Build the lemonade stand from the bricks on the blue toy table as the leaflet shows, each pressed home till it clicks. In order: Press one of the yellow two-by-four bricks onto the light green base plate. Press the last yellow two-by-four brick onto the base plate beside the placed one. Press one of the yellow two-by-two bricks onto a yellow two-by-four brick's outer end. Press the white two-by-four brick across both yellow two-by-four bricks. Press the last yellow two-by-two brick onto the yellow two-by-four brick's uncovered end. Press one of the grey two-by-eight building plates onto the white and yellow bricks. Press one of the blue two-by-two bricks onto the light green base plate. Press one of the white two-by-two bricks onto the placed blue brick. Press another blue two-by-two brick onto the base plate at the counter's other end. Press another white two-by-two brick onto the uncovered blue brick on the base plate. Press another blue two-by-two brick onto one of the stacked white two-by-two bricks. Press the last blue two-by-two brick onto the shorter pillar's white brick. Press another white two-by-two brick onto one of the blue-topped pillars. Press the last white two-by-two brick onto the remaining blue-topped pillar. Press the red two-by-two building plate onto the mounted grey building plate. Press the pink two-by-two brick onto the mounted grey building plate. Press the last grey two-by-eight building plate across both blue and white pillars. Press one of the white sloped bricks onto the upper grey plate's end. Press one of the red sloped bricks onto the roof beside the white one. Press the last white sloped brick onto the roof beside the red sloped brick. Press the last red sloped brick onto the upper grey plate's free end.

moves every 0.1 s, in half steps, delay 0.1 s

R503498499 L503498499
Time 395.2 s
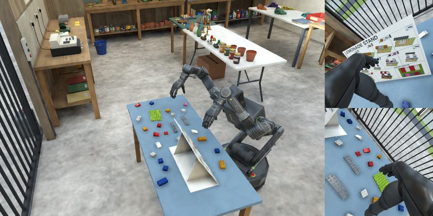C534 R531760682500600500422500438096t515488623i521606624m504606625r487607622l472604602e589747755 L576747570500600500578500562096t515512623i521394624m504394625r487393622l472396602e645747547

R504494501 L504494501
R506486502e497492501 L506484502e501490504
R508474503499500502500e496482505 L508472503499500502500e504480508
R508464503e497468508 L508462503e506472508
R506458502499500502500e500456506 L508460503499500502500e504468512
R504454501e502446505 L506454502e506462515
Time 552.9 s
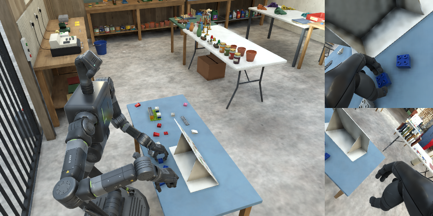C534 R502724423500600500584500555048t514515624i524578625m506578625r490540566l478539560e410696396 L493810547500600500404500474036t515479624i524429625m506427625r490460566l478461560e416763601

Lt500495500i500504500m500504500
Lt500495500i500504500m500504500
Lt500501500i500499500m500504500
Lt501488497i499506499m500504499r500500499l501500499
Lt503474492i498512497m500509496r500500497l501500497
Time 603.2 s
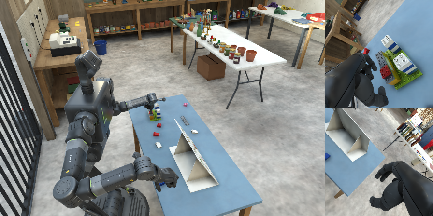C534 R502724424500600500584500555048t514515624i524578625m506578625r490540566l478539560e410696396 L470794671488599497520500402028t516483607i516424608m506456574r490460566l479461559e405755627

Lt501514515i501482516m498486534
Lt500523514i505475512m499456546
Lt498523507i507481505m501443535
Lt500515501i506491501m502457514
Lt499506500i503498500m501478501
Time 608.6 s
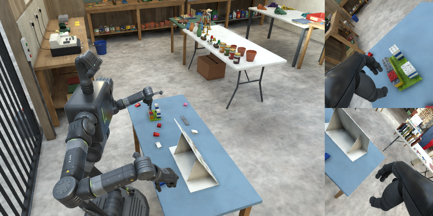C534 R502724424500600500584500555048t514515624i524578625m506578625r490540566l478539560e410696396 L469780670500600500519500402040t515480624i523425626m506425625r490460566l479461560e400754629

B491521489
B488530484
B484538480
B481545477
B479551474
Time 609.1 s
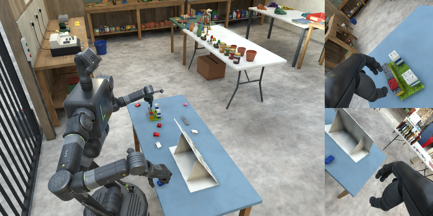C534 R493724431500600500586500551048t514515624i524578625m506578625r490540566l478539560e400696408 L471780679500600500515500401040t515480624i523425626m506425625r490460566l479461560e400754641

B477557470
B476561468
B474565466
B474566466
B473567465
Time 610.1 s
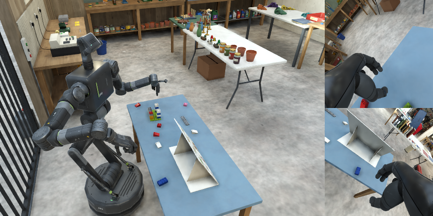C534 R449724480500600500596500530048t514515624i524578625m506578625r490540566l478539560e353696478 L485780726500600500491500400040t515480624i523425626m506425625r490460566l479461560e408754705

B481546476
B484539479
B486532483
B490524488
B494515492
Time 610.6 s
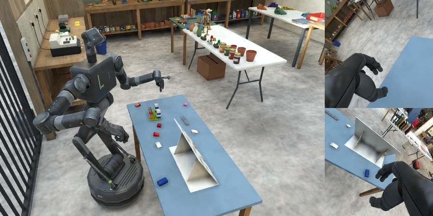C534 R437724500500600500598500521048t514515624i524578625m506578625r490540566l478539560e341696506 L494780742500600499483499401040t515480624i523425626m506425625r490460566l479461560e414754728

hold
hold
hold
hold
hold
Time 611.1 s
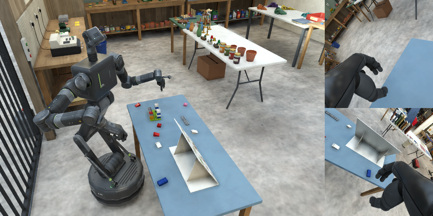C534 R435724503500600500598500520048t514515624i524578625m506578625r490540566l478539560e339696511 L495779744500600500481500402040t515480624i523425626m506425625r490460566l479461560e416754731

hold
hold
hold
hold
L520500491500514500500t500503500i500497500m500497500
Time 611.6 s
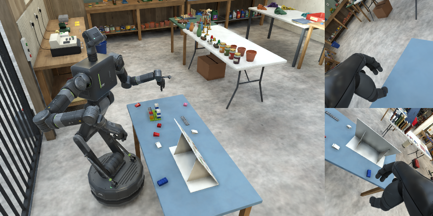C534 R435724503500600500598500520048t514515624i524578625m506578625r490540566l478539560e339696511 L495780744500600500482500402040t515480624i523425626m506425625r490460566l479461560e416754731

L542500486500528500500t500504500
L563500479500544500500
L576502473500554500500
L585502469500560500500
L587500468499560498500e539474524
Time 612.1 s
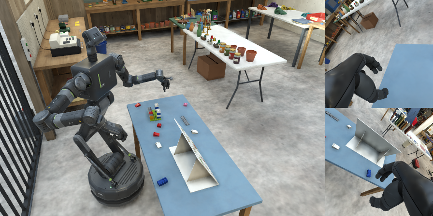C534 R435724503500600500598500520048t514515624i524578625m506578625r490540566l478539560e339696511 L506780740499600500456500410047t515484624i524423626m506422625r490460566l479461560e420752734

L585500469499560498500
L585500469499562498500
L585502469499562498500
L585506469499562498500
L581516471499560498500
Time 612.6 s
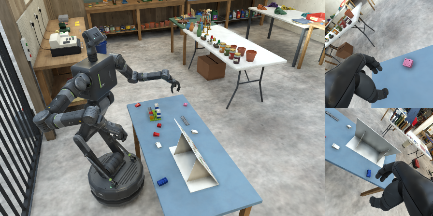C534 R435724503500600500598500520048t514515624i524578625m506578625r490540566l478539560e339696511 L527780732499600500416499445047t515484624i524423626m506422625r490460566l479461560e432745739

L577526472499560498500
L569542474499560498500
L558558477497562499500
L541572484497560499500
L526576491498558496500
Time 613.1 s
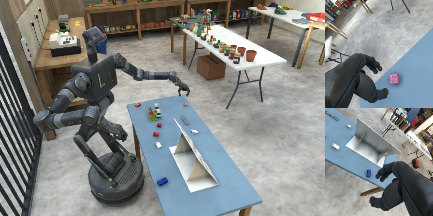C534 R435724503500600500598500520048t514515624i524578625m506578625r490540566l478539560e339696511 L545789725499600500400499495047t515484624i524423626m506422625r490460566l479461560e445739737

L514570496498544496500
L504554498499530498500
L500530500499514498500
hold
hold
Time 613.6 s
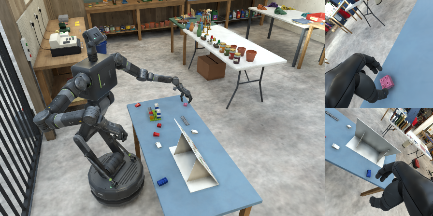C534 R435724503500600500598500520048t514515624i524578625m506578625r490540566l478539560e339696511 L549804724500600500404500528047t515484624i524423626m506422625r490460566l479461560e452737732

hold
hold
L498516501t500496500i500503500m500503500
L498530501t500494500i500505500m500505500
L498534501i500505500m500505500
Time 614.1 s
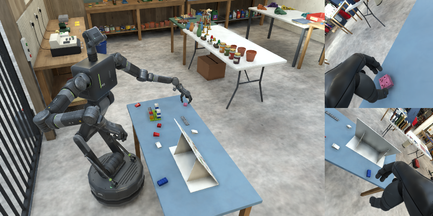C534 R435724503500600500598500520048t514515624i524578625m506578625r490540566l478539560e339696511 L549806724500600500404500528043t515482624i523424626m506424625r490460566l479461560e452738732

L500524500t500496500i500506500m500505500
Lt500497500i500505500m500505500
Lt500497500i500506500m501505500
L499498503t500496500i500506500m501505500
Lt500501500i500503500m500505500
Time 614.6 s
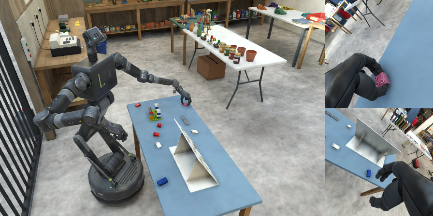C534 R435724503500600500598500520048t514515624i524578625m506578625r490540566l478539560e339696511 L549811724500600500404500528030t515477624i524433626m506432626r490460566l479461560e453739729

Lt500494499i500504499m500503499
Lt501480495i499509497m499508496r500500497l500500498
Lt503468489i498514495m499512494l501500497
Lt504466487i498516494m499514493r500500497
Lt504466487i498517494m499515493r500500497l501499497
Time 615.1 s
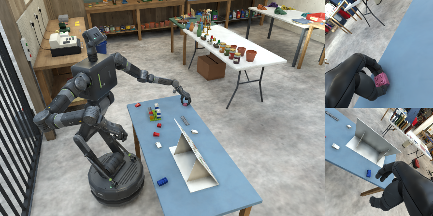C534 R435724503500600500598500520048t514515624i524578625m506578625r490540566l478539560e339696511 L549811725500600500404500528026t515475624i524435625m506434625r490460564l479461558e453739729

Lt504467488r500500497
Lm500516494r500500497l500500498
Lr500500497l500500498
L500494500500502500500
L500468500500510500500r500499497l500499498
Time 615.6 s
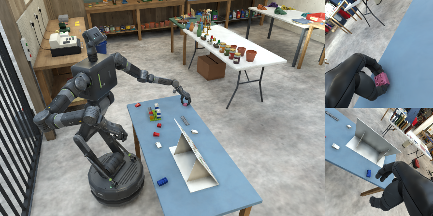C534 R435724503500600500598500520048t514515624i524578625m506578625r490540566l478539560e339696511 L549811725500600500404500528026t515475624i525435625m507434625r490460559l479460554e453739729

L500436500500520500500
L498402501500536500500
L489384496500550500500r500499499l500499499
L459390485500558500500
L424410472500560500500
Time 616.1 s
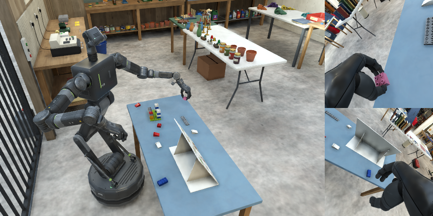C534 R435724503500600500598500520048t514515624i524578625m506578625r490540566l478539560e339696511 L548791724500600500415500553026t515475624i525435625m507434625r490459557l478459552e452733736

L394446463499560503500r500499499
L381470458499560503500
L373490455499562503500
L375496454498560501500
L373500455499556503500
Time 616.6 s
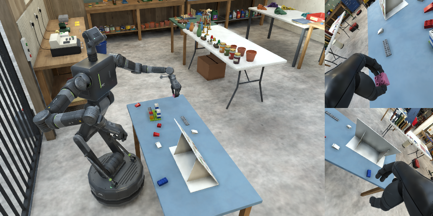C534 R435724503500600500598500520048t514515624i524578625m506578625r490540566l478539560e339696511 L521781714501600501453499588026t515475624i525435625m507434625r490458556l478458551e438730750

L373500455499550503500
L376500456499532503500
L375502454
L373504455t505467487r499499500
L376510456
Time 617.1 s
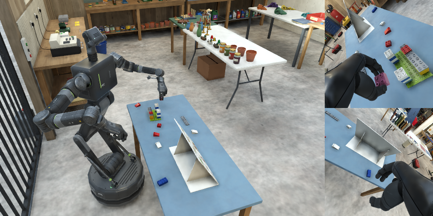C534 R435724503500600500598500520048t514515624i524578625m506578625r490540566l478539560e339696511 L489781703501600501480499598026t515475624i525435625m507434625r490458556l478458551e420728758

L386530460
L401550465
L438562477
L471558489
L495540498
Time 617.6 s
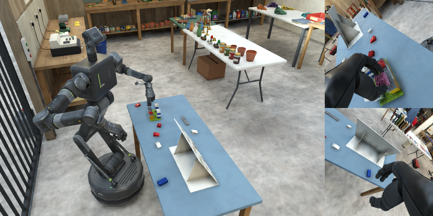C534 R434724503500600500598500520048t514515624i524578625m506578625r490540566l478539560e339696511 L465791695500600501480499598026t516475624i525435625m507434625r490457556l478458551e399731757

hold
hold
L500498500
hold
L505502496
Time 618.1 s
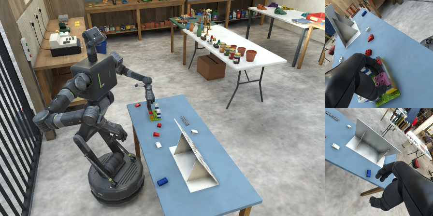C534 R435724503500600500598500520048t514515624i524578625m506578625r490540566l478539560e339696511 L465794695500600500480500598026t516475624i525435625m507434625r490457556l478458551e398732756

L512506488498498501500
L515508485
hold
hold
hold
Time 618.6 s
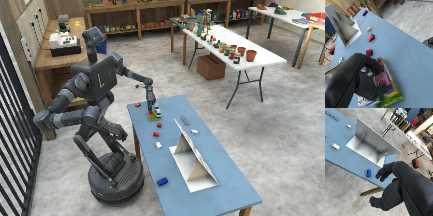C534 R435724503500600500598500520048t514515624i524578625m506578625r490540566l478539560e339696511 L467796693500600500479500598026t516475624i525435625m507434625r490457556l478458551e400734755

L501500502
L503502501
L503504501
L503506501
L501508502
hold
L502504499
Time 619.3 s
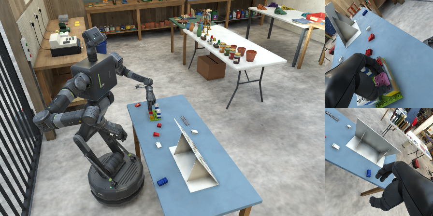C534 R435724503500600500598500520048t514515624i524578625m506578625r490540566l478539560e339696511 L467797693500600500479500598026t516475624i525435625m507434625r490457556l478458551e400735755

hold
hold
hold
L501506502
L501512502499500503500
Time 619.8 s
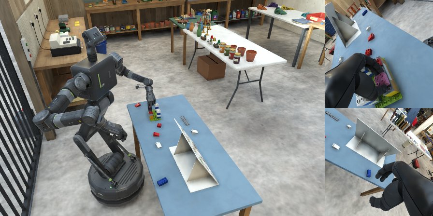C534 R435724503500600500598500520048t514515624i524578625m506578625r490540566l478539560e339696511 L467797693500600500479500598026t516475624i525435625m507434625r490457556l478458551e400735755

L499516503500502504500
L500518504
L500516504
hold
hold
L501506502t502482495i498509497m499508497
